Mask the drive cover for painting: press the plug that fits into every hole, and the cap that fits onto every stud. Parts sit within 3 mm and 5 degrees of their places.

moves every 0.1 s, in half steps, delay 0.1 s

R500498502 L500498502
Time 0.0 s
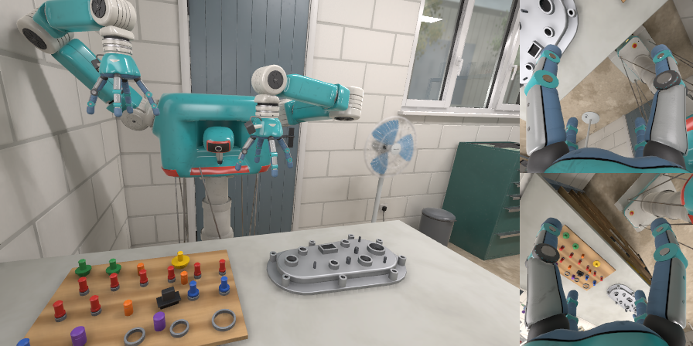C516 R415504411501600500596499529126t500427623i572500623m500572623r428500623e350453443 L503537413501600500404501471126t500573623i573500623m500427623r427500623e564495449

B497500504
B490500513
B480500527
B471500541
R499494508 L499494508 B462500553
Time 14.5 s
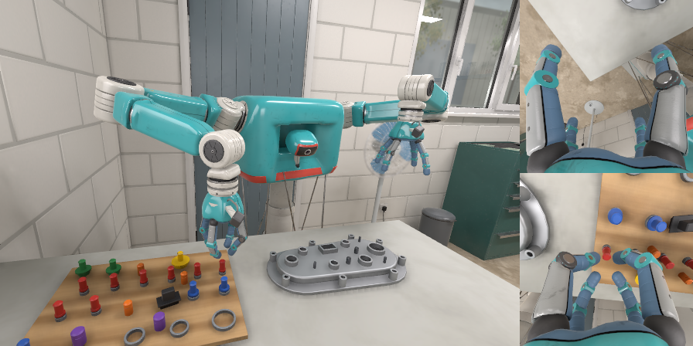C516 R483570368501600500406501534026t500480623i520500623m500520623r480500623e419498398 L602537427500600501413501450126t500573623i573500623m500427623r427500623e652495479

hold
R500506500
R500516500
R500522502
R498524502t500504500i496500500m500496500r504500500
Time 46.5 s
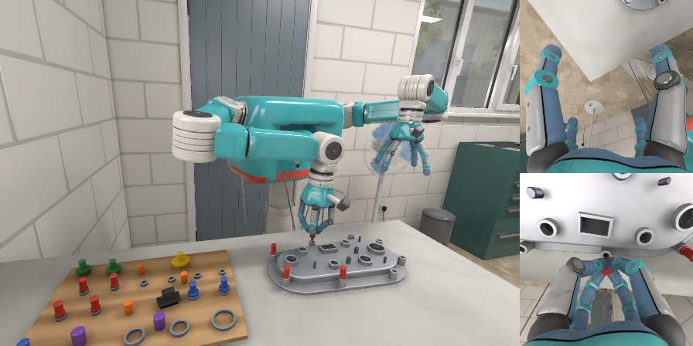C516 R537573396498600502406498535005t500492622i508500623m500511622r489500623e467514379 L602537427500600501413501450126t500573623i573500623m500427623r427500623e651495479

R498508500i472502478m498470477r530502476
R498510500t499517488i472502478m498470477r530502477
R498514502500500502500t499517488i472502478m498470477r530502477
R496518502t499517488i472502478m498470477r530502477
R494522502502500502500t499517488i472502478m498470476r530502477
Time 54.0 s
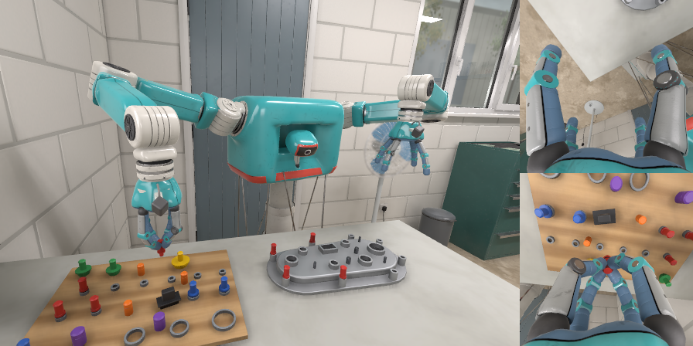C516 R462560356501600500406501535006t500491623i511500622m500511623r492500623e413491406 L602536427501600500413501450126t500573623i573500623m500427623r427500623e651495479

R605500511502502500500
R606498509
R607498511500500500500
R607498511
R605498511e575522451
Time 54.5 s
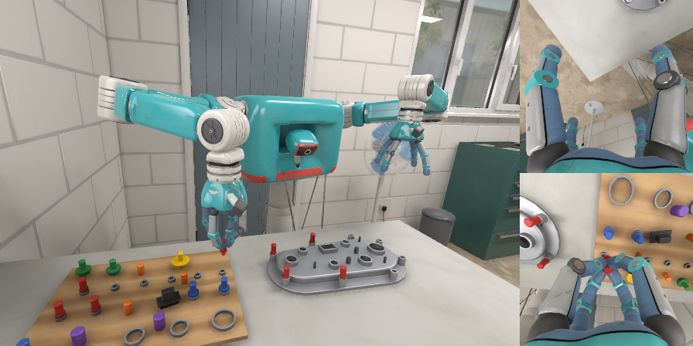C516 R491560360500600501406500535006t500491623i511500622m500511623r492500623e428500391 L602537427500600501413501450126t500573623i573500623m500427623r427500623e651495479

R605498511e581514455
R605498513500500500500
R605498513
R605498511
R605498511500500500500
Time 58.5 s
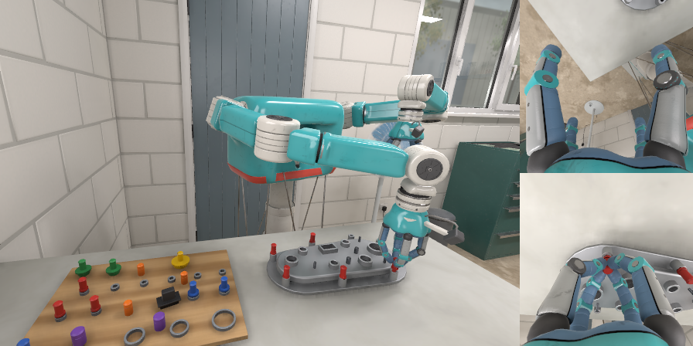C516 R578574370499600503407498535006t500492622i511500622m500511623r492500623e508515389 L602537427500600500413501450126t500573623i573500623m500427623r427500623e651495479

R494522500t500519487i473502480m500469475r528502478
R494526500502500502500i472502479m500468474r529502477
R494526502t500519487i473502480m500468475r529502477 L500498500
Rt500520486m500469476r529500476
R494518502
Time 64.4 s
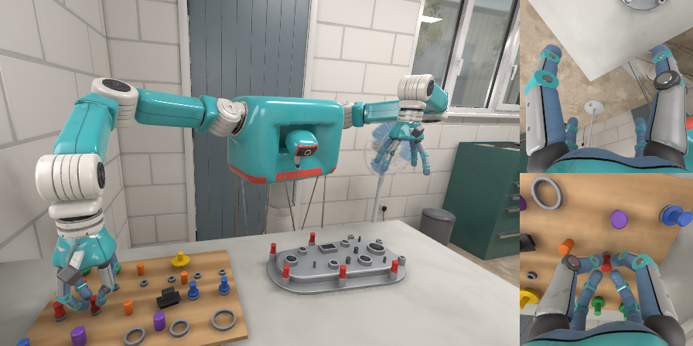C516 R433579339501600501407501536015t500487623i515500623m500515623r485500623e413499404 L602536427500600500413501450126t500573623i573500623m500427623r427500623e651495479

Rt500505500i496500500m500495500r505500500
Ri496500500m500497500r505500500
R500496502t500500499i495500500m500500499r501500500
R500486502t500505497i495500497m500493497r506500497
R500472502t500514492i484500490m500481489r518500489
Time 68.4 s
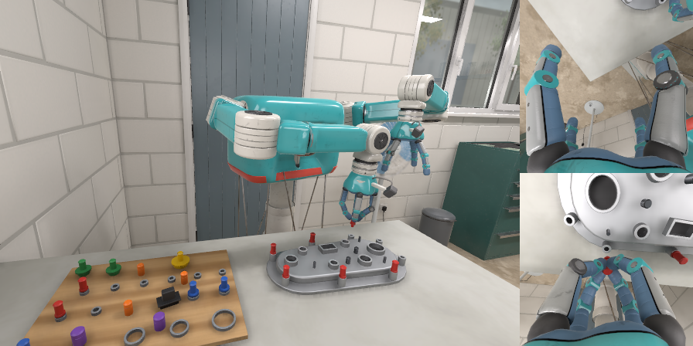C516 R566567407498600503407497536006t500492623i510500622m500512623r490500623e497512384 L602537427500600501413501450126t500573623i573500623m500427623r427500623e651495479

R498506502500500498500i481501488m499477485r522501485
R500514502i481501488m499477485r522501485
R500518502500500498500i481501488m498476485r522501485
R498520504500500498500i481501488m498476485r522501485
R498516502500500498500i481502488m498476485r522501485
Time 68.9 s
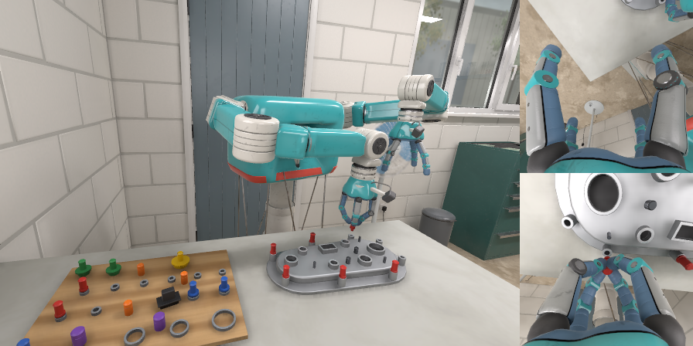C516 R566571407500600503407499536006t500492623i510500622m500512623r490500623e496515384 L602537427500600501413501450126t500573623i573500623m500427623r427500623e651495479

R498510502i481502488m498477485r522502485
R498508502i481502488m498477485r522502485
R500508502i481502488m498476485r522502485
R500510502i481502488m498476485r522502485
R498514502t499515490i480502486m498475483r524502483
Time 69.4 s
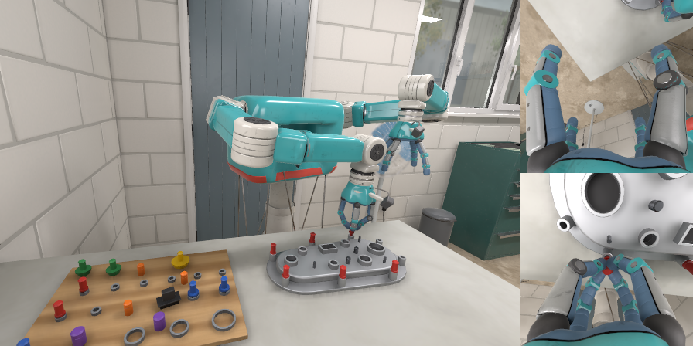C516 R566574407501600503407499536006t500492623i510500622m500512623r490500623e496516384 L602537427500600500413501450126t500573623i573500623m500427623r427500623e651495479

R496516502t499517489i477502484m498473481r526502481
R496520502t499519487i475502481m498470477r528502478
R494524500t499520487i474502481m498469477r529501477
R494528500t499520487i474502481m498469477r529502477
Rt500521485i473500479m500470478r529500478
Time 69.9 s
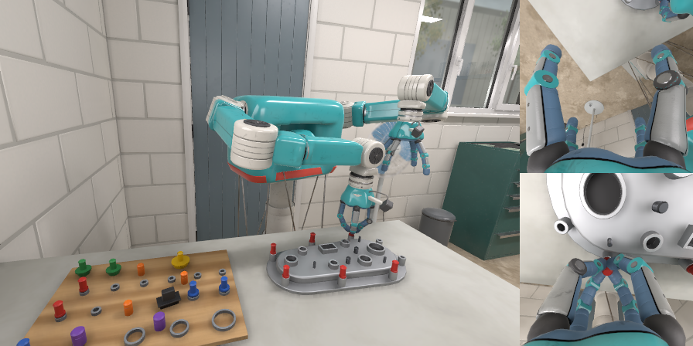C516 R566576407502600503407500536005t500493622i509500621m500511622r491500622e496518384 L602537427500600500413501450126t500573623i573500623m500427623r427500623e651495479

hold
R492522501502500504500
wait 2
R494516502t500516490i479500486m500476485r523500485
R494510502t500506497i492500496m500491496r508500496
R496504502t500499500i501500500m500501500r499500500
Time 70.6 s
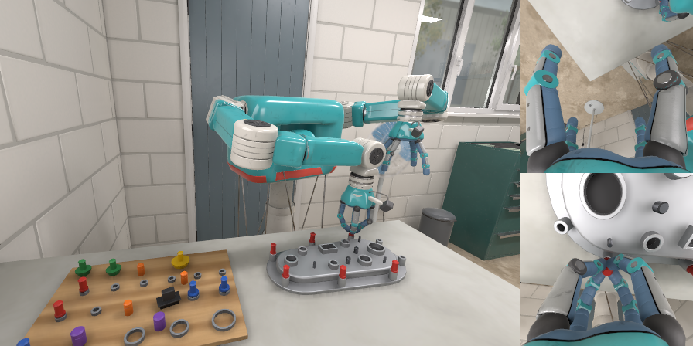C516 R566576407501600504407499536006t500492622i509500621m500511623r491500622e496517384 L602537427500600500413501450126t500573623i573500623m500427623r427500623e652495479

R496500502500502500500t500498500i502500500m500502500r498500500
Rt500497500i503500500m500503500r497500500
R498500502t500496500i503500500m500504500r497500500
R498496502t500489500i511500501m500509500r490500500
R500490502t500488500i509500501m500507500
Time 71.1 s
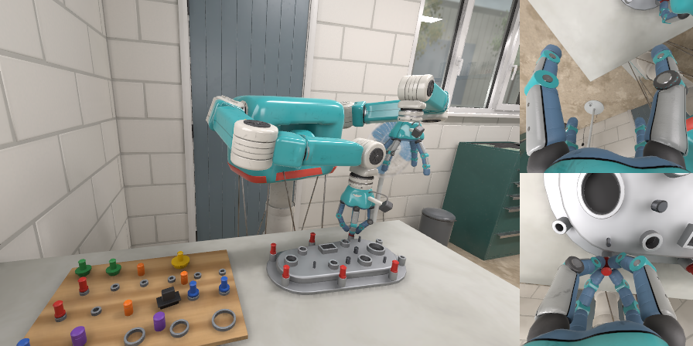C516 R566576407501600504407499536014t500487623i513500622m500515623r487500623e496518384 L602537427500600501413501450126t500573623i573500623m500427623r427500623e651495479

R500480500t500492500r493500500
R496470500t500498500
R484458497
R465452490
R435460478t500506498i492500497m500492497r508500497
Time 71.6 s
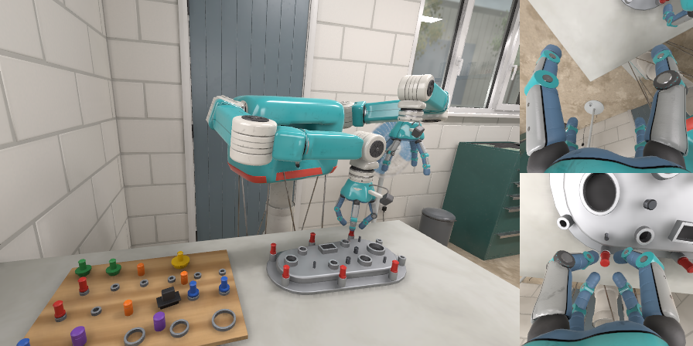C516 R564569406501600504407499536029t500479623i521500623m500521623r479500623e492513382 L602537427500600501413501450126t500573623i573500623m500427623r427500623e651495479

R412474468t500501500i499500500m500498500r501500500
R398488463t500508497i489500496m500489496r510500496
R394494463t500498501i502500501m500502501r497500501
R394496465t500498501r497500502
R396498465
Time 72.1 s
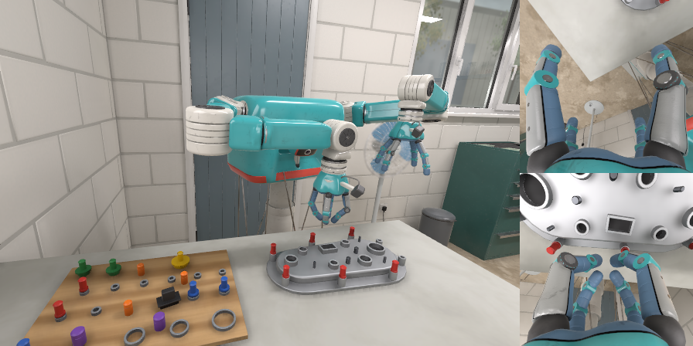C516 R539565396501600503407500536019t500483622i516500621m500515621r484500621e464509379 L602537427500600501413501450126t500573623i573500623m500427623r427500623e652495479

R396498463498500500500
R394496461m500502501
R394496463i501500501m500501501
R396498463
R396498463
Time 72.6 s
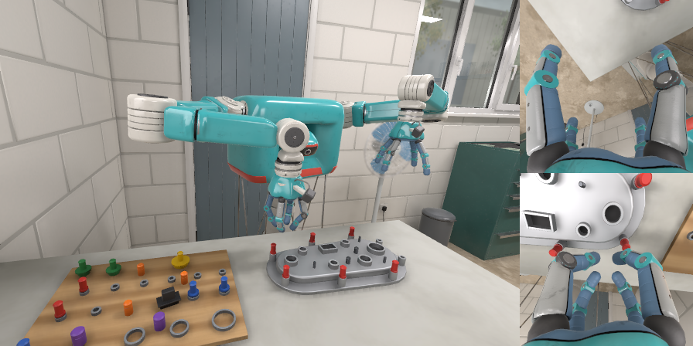C516 R511565385502600502407501536026t500480623i520500623m500520623r480500623e435504387 L602537427500600501413501450126t500573623i573500623m500427623r427500623e652495479

R394496463498500502500
R394496463
R394496463
R394496463
R396496463
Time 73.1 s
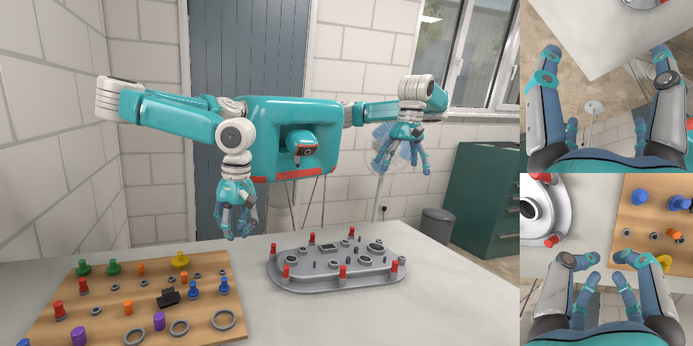C516 R483565374501600502407500537026t500480623i520500623m500520623r480500623e415495402 L602537427500600501413501450126t500573623i573500623m500427623r427500623e651495479

R396498463
R394498463
R394496463
R394496465498500502500
R396496465
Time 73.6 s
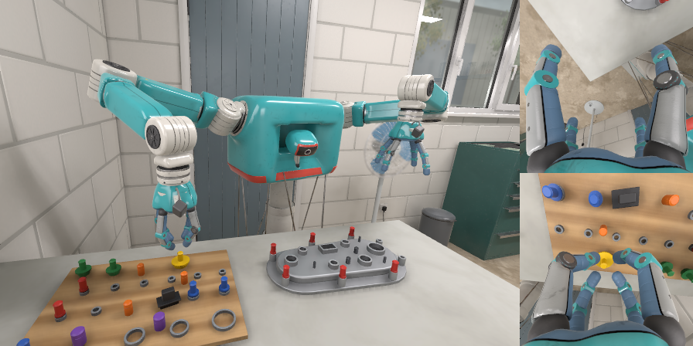C516 R456565363501600502407501537026t500480623i520500623m500520623r480500623e407487414 L602537427500600501413501450126t500573623i573500623m500427623r427500623e651495479

R396498463
R396502463
R400506465
R414510470
R431516477
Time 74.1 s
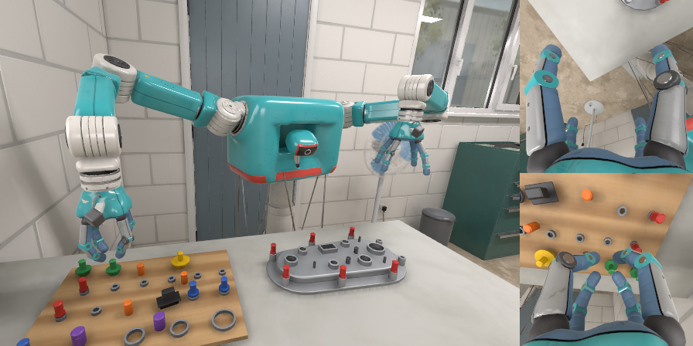C516 R428566352501600501407501537026t500480623i520500623m500520623r480500623e406486416 L602537427500600500413501450126t500573623i573500623m500427623r427500623e652495479

R457518487
R480516495
R494510500
hold
hold
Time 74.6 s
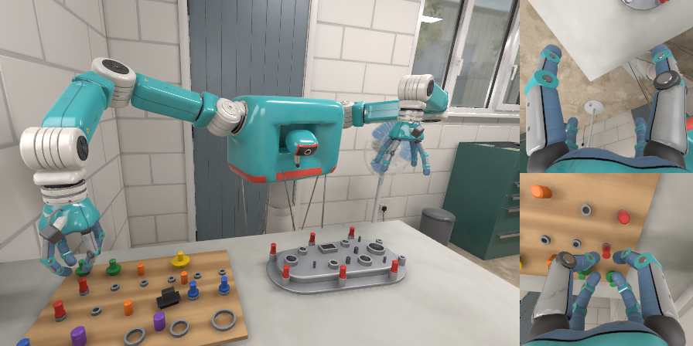C516 R421571350501600501407501537026t500480623i520500623m500520623r480500623e406488415 L602537427500600500413501450126t500573623i573500623m500427623r427500623e651495479

hold
R500496502498500500500
R500498502
R500508502
R500518500
R500524498
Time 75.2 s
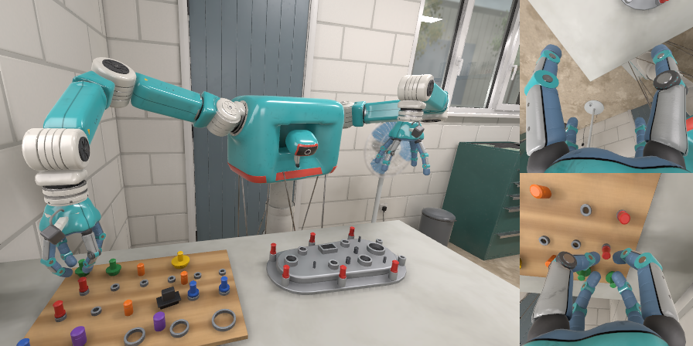C516 R421572350501600500407501537026t500480623i520500623m500520623r480500623e406489415 L602537427500600500413501450126t500573623i573500623m500427623r427500623e651495479

R500524500t500504500i495500500m500495500r505500500
R498522502t500505500
R498518502t500505500i494500500m500494500r506500500
R500512502t500505500i494500500m500494500r506500500
R500506500t500505500i494500500m500494500r506500500
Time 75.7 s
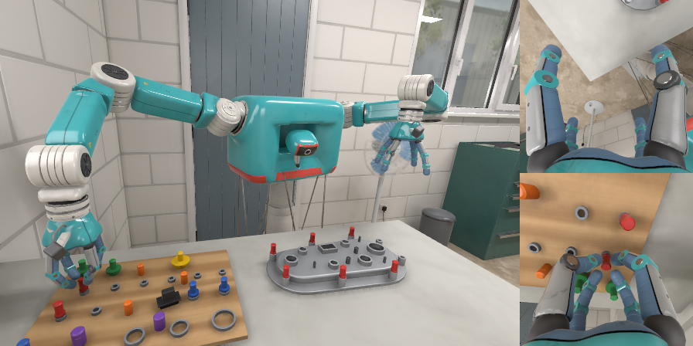C516 R421579349502600500407501537017t500485623i515500624m500515624r485500624e407491413 L602537427500600500413501450126t500573623i573500623m500427623r427500623e651495479

Rt500505500i494500500m500494500r506500500
Rt500505500i494500499m500494499r506500499
Rt500501499i497500498m500497498r503500498
R500496502t500509494i486500491m500485491r515500491
R500486502t500517489i475500482m500474482r525500482
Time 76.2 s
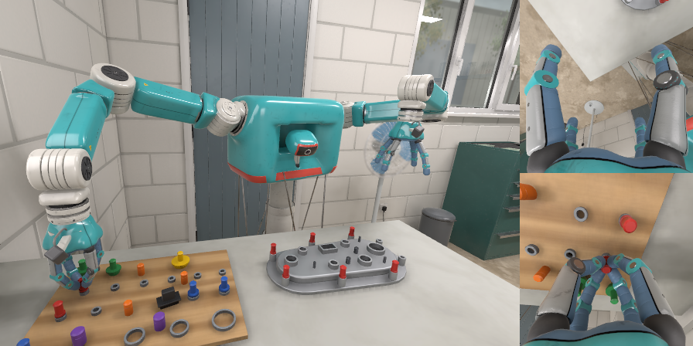C516 R421579349501600500407501537009t500489624i511500624m500511624r489500624e407491413 L602537427500600500413501450126t500573623i573500623m500427623r427500623e651495479

R500472502t500521485i470500476m500469476r531500476
R508448503t500520486i471500477
R522430503i471500478
R547430509
R573440513
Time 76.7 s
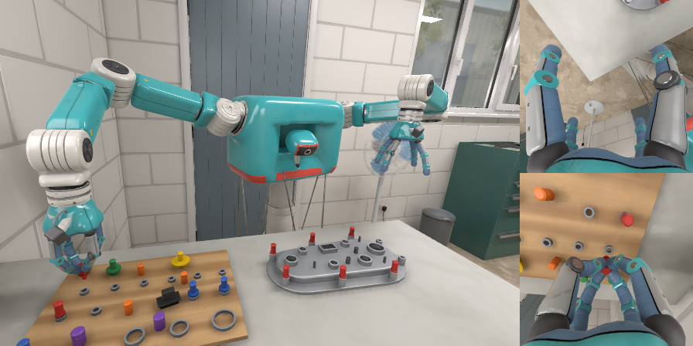C516 R424567350501600500407501537005t500491622i509500622m500510623r490500623e406486416 L602537427500600501413501450126t500573623i573500623m500427623r427500623e652495479

R591462516
R601480519
R607494519
R607498519502500498500e518520465
R609498519e525520460
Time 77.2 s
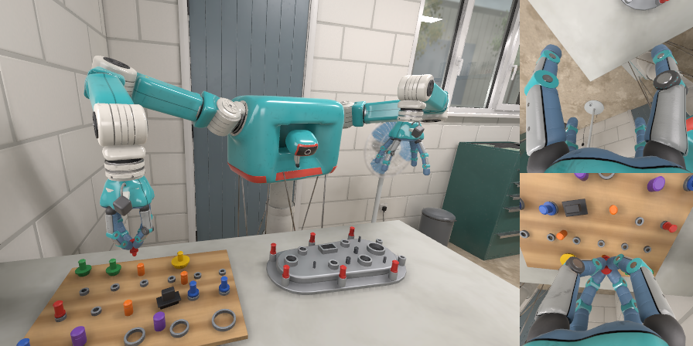C516 R450560355501600500407501537005t500491622i509500622m500510623r490500623e409488411 L602537427500600501413501450126t500573623i573500623m500427623r427500623e651495479

R609498519
R607500521
R607500519
R607500519
R607498521
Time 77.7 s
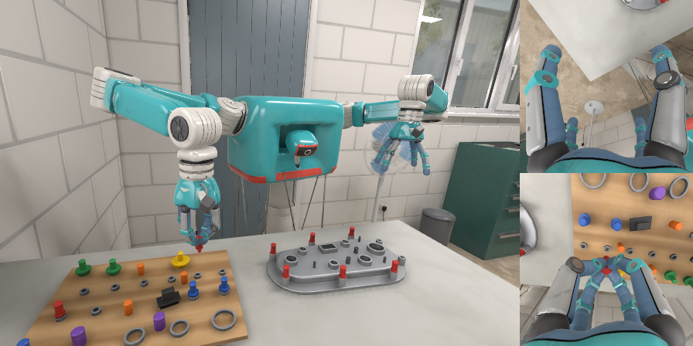C516 R479561361501600501407500536005t500491622i509500622m500510623r490500623e419496398 L602537427501600500413501450126t500573623i573500623m500427623r427500623e651495479

R607498521502502500500
R607498521
R607498519500500500500e581520451
R607498519
R607498521500500500500
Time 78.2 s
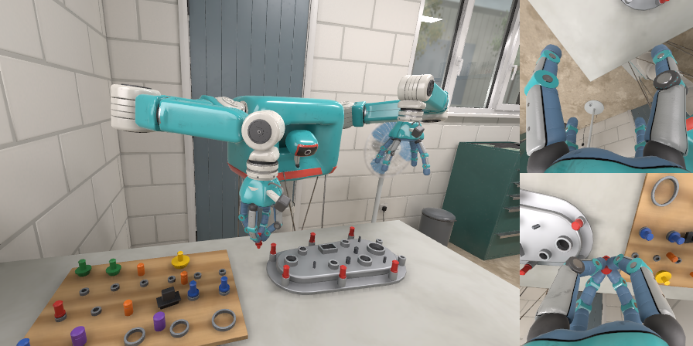C516 R508560367500600502407500537005t500491622i509500622m500510623r490500623e440503385 L602536427501600500413501450126t500573623i573500623m500427623r427500623e651495479

R607498521
R607498521
R605498521
R605498521500500500500
R605498521
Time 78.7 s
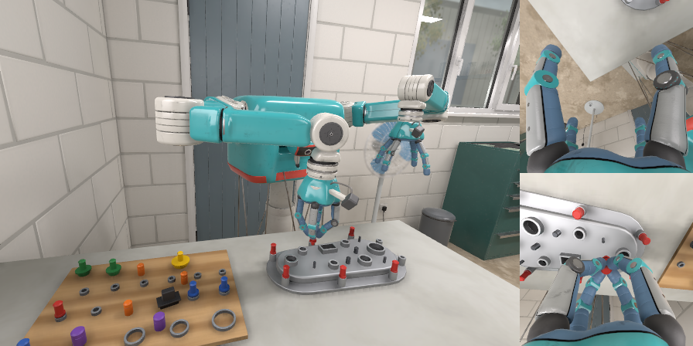C516 R537560373500600502407499537005t500491622i509500622m500510623r490500623e467507379 L602537427501600501413501450126t500573623i573500623m500427623r427500623e651495479

R607498521
R607496521
R605496521500500500500
R605498519
R605500519
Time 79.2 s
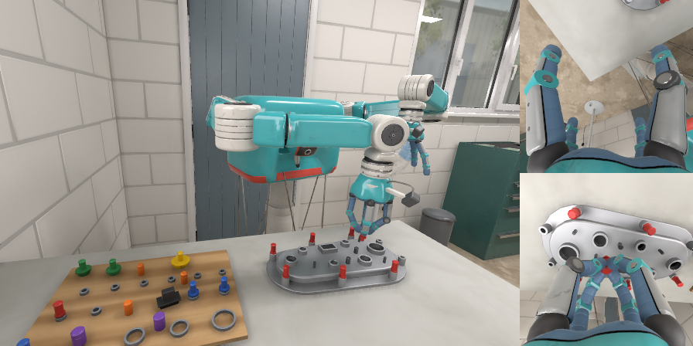C516 R566560378499600503407498537005t500491622i509500622m500510623r490500623e496508383 L602537427501600501413501450126t500573623i573500623m500427623r427500623e651495479

R599504521
R581514518
R561524512
R536524506
R514520503500500500500
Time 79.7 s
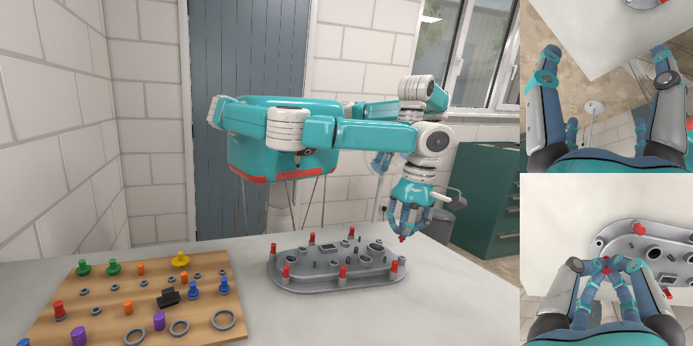C516 R588565383499600503407498537005t500491622i509500622m500510623r490500623e517510395 L602537427500600501413501450126t500573623i573500623m500427623r427500623e651495479

hold
R498502502i472500479m500470476
hold
hold
R500504502
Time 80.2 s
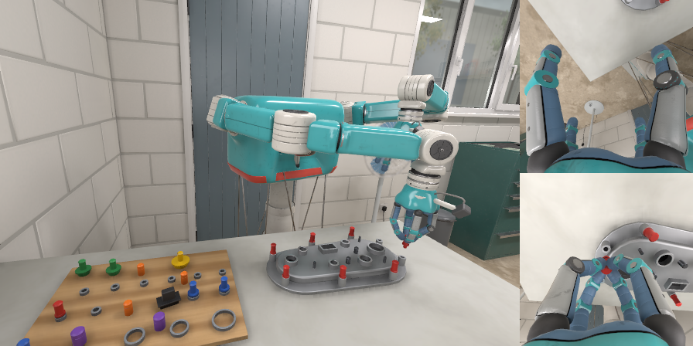C516 R589567383498600503407497537005t500491622i509500622m500510623r490500623e518511395 L602537427500600501413501450126t500573623i573500623m500427623r427500623e651495479

R500514504
R498520504
R498518502
R498514502
R498510502
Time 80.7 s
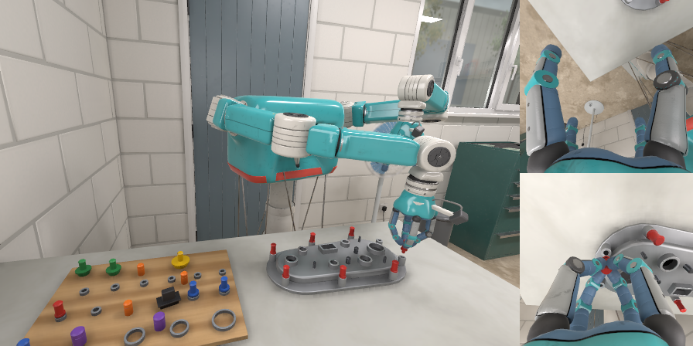C516 R589572383499600503407497537005t500491622i509500622m500510623r490500623e518514395 L602537427500600501413501450126t500573623i573500623m500427623r427500623e651495479

R500508502
R500508502
R498510502
R498512502
R496516502
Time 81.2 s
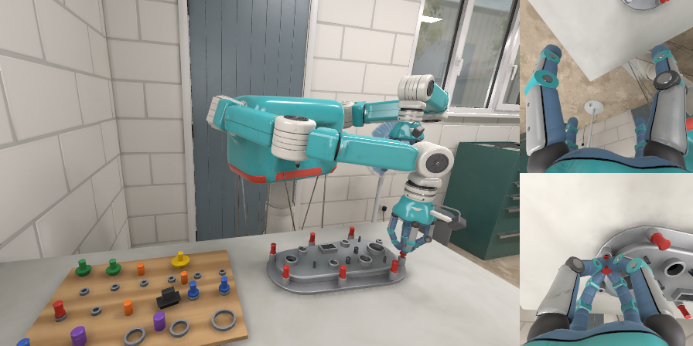C516 R589574383499600503407498537005t500491622i509500622m500510623r490500623e518515396 L602537427500600500413501450126t500573623i573500623m500427623r427500623e651495479

R496520502500500502500
R496524502
R494526502
R494520502
Ri471500478m500471478
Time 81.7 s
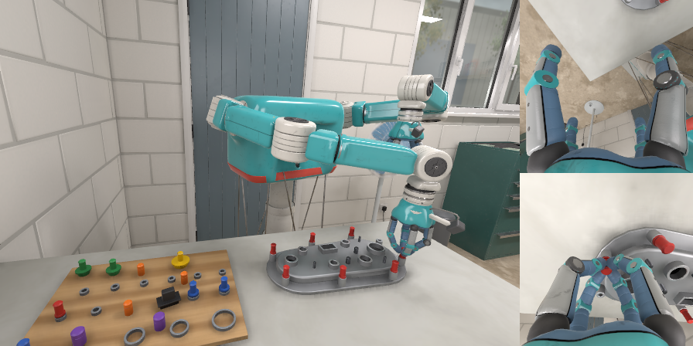C516 R589576383499600502407498537005t500491622i509500622m500509622r491500622e518516396 L602536428500600500413501450126t500573623i573500623m500427623r427500623e651495479

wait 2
R496514502t500510494i484500490m500484490r516500490
R496508502t500499500i499500500m500499500r501500500
R498504502t500499500i501500500m500501500r499500500
R498498502t500498500i502500500m500502500r498500500
Rt500497500i503500500m500503500r497500500
R498498502t500492500i509500500m500509500r491500500
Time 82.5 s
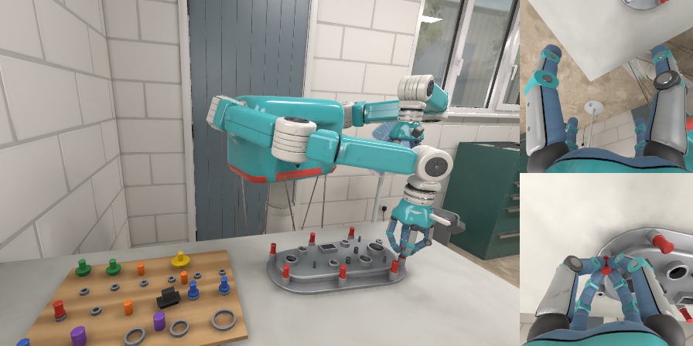C516 R589576383498600503407497537010t500488622i512500623m500512623r488500623e518516396 L602537427500600501413501450126t500573623i573500623m500427623r427500623e651495479

R498496502t500490501i510500500m500510500r490500500
R500490502t500493501m500508500r492500500
R500482502r496500500
R496472502
R484460497
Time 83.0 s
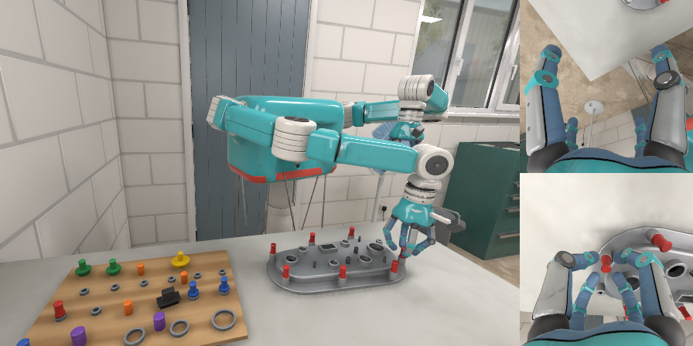C516 R589574383498600503407497537029t500479623i521500623m500521623r479500623e518514395 L602537427500600501413501450126t500573623i573500623m500427623r427500623e651495479

R468452492t500501500
R439460484t500506497i492500497m500491497r508500497
R411474478t500501500i498500500m500498500r502500500
R397486475t500507497i491500496m500490496r510500496
R395494475t500498501i502500501m500503501r498500501
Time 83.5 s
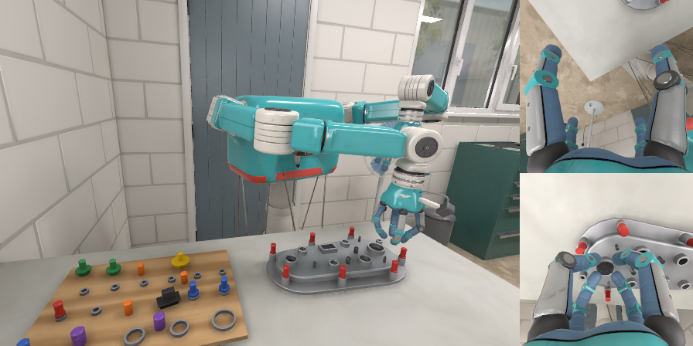C516 R574565379498600502407498537022t500482622i518500622m500517622r482500622e499510384 L602537427500600501413501450126t500573623i573500623m500427623r427500623e652495479

R395498475500500500500t500498501
R395498475i504500503
R395496475
R395496475i501500501m500501501
R396498473500500500500
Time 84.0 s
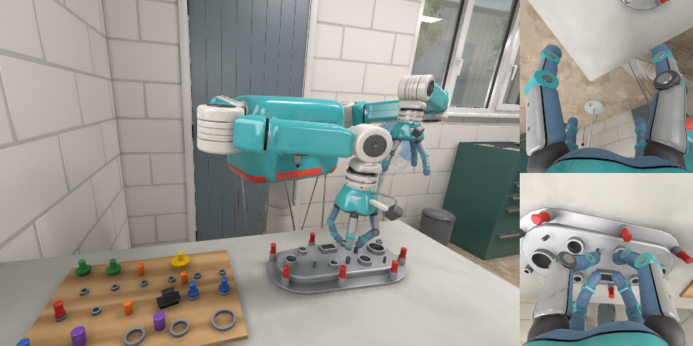C516 R545565371499600502407498537026t500480623i520500623m500520623r481500623e471509379 L602537427500600501413501450126t500573623i573500623m500427623r427500623e652495479

R396498473
R395496475500500500500
R395496475
R395496475
R394496473
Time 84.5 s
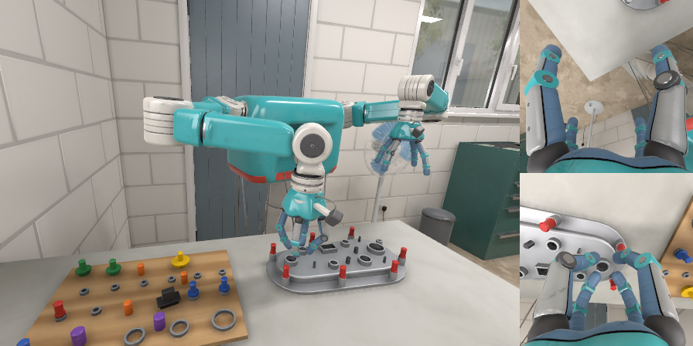C516 R517565363499600502407499537027t500480623i520500623m500520623r481500623e445506383 L602537427500600501413501450126t500573623i573500623m500427623r427500623e652495479

R394498473498500500500
R395498475
R395496475
R396496473
R394496473
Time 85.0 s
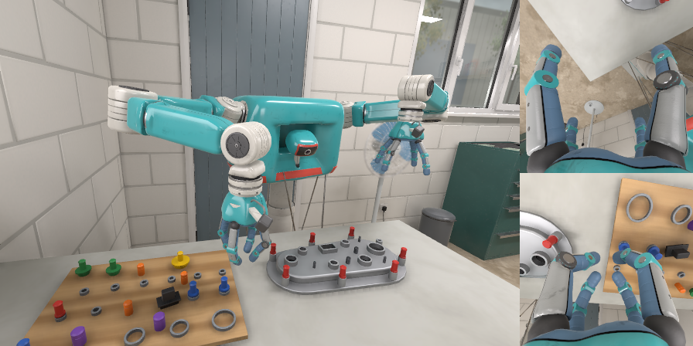C516 R489565355500600501407499537027t500480623i520500623m500520623r481500623e425501392 L602537427500600501413501450126t500573623i573500623m500427623r427500623e651495479

R395496475500500498500
R395496475
R395496475
R395496475
R394496473
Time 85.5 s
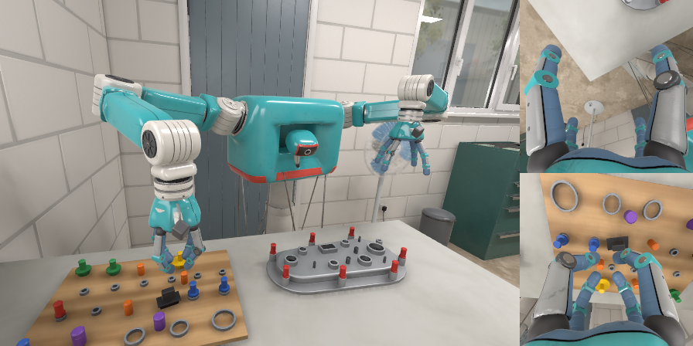C516 R461565347501600501407501537027t500480623i520500623m500520623r481500623e415496402 L602537427500600501413501450126t500573623i573500623m500427623r427500623e651495479

R393498475
R395498475498500500500
R397500475
R401504475
R415512480
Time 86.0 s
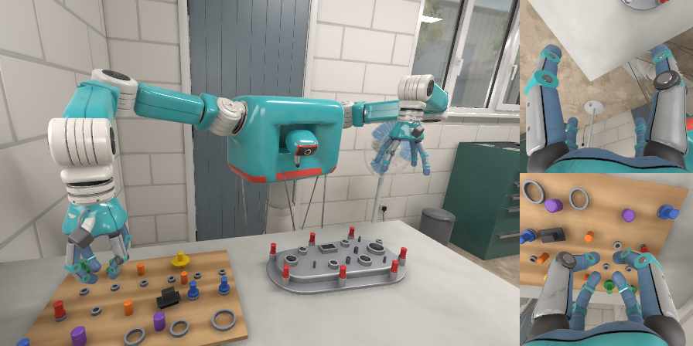C516 R433566339502600500407502538027t500480623i520500623m500520623r481500623e411495406 L602537427500600500413501450126t500573623i573500623m500427623r427500623e651495479

R433518485
R459518491
R480516497
hold
R500502502
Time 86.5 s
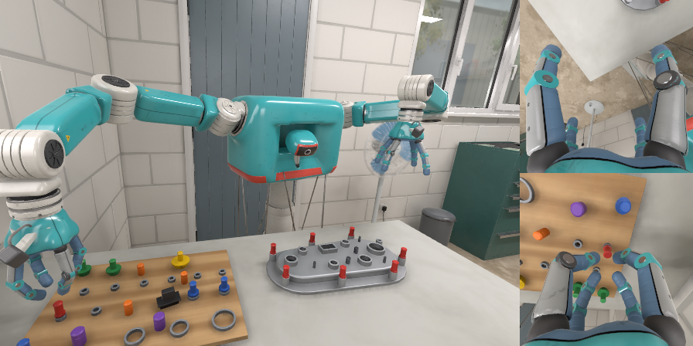C516 R421571335502600500407502538027t500480623i520500623m500520623r481500623e411498405 L602537427500600500413501450126t500573623i573500623m500427623r427500623e651495479

R500498500
hold
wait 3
R500506502
R500518502
R500524500
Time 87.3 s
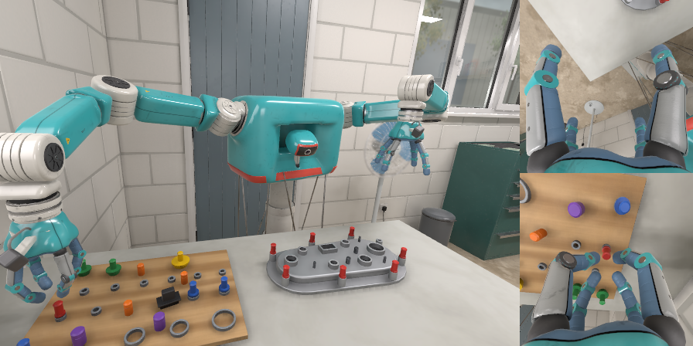C516 R421572335502600500407502537027t500480623i520500623m500520623r481500623e412499405 L602537427500600500413501450126t500573623i573500623m500427623r427500623e651495479

R498524500t500504500i495500500m500495500r503500501e507506492
R498522502t500505500r504500501
R500516502t500505500i495500500m500494500
R500510502t500505500i494500500m500494500r506500500
R500506500t500505500i494500500m500494500r506500500
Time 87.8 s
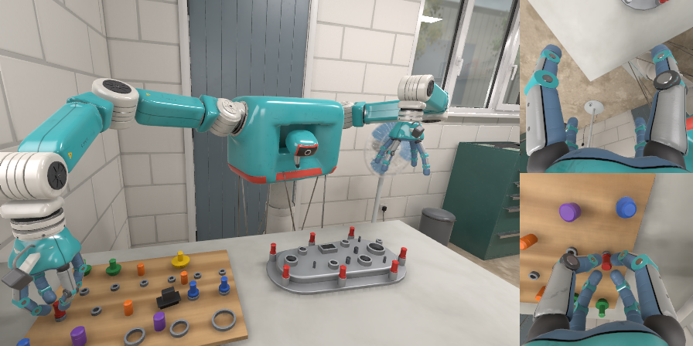C516 R421578335502600500407502538017t500485623i515500623m500515624r484500624e413501403 L602537427500600501413501450126t500573623i573500623m500427623r427500623e651495479

Rt500505500i494500500m500494500r506500500
Rt500505500i494500499m500494499r506500499
Rt500501500i497500499m500498499r502500499
R498496502t500508495i487500492m500486492r514500492
R498486502t500516489i476500483m500475483r525500483
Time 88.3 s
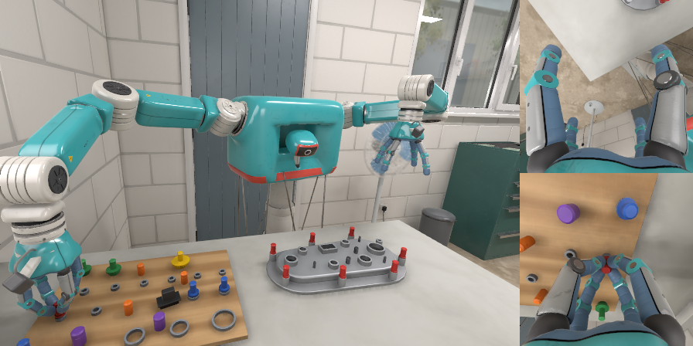C516 R421579335502600500407502538009t500489624i511500624m500511624r488500624e413501403 L602537427500600500413501450126t500573623i573500623m500427623r427500623e651495479

R502470502t500522484i470500475m500469475r531500475
R510446505t500520486i471500477r530500476
R521430509m500470476r530500477
R547430519i472500478m500470477
R574444529
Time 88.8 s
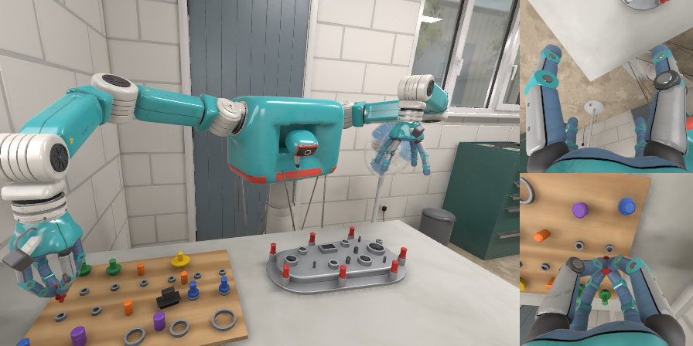C516 R424567336502600500407501537005t500491622i509500622m500510623r490500623e411494407 L602537427500600501413501450126t500573623i573500623m500427623r427500623e651495479

R592464536
R600482539
R602494539
R604498539
R603500541
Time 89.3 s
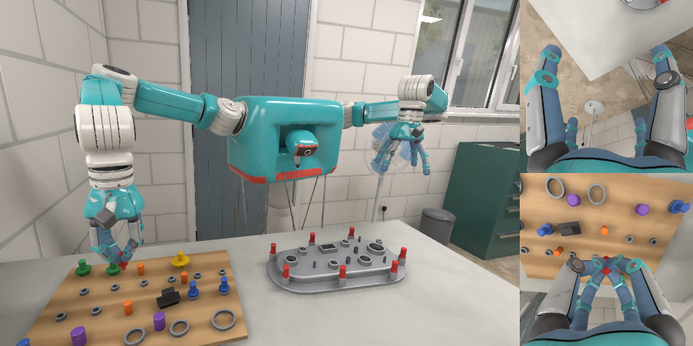C516 R450561347501600500407501537005t500491622i509500622m500510623r490500623e411492407 L602537427500600501413501450126t500573623i573500623m500427623r427500623e651495479

R603498541502502498500
R603498541
R604498539e532514464
R603500541e539514461
R603498541
